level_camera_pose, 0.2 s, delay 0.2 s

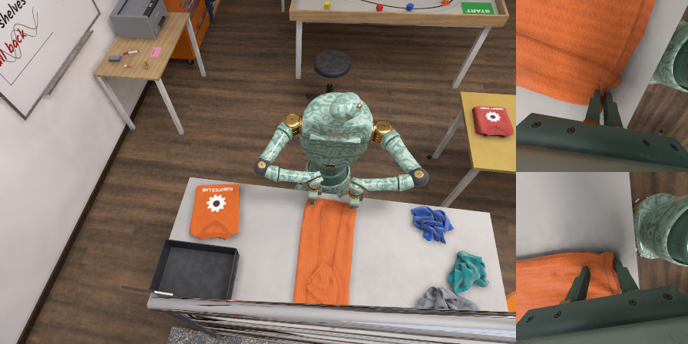R 163 1742 887, -1 100 -8, 19 8 98, 44. L 380 1746 838, 0 100 -7, 17 7 98, 8. Base. Camera 1766, -8 85 53, 100 9 0
R541936472499600492519508598044 L595937460500600493517507598008 B500500500

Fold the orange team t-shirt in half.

R541932473499600492519508598060 L595937460500600493516507598005
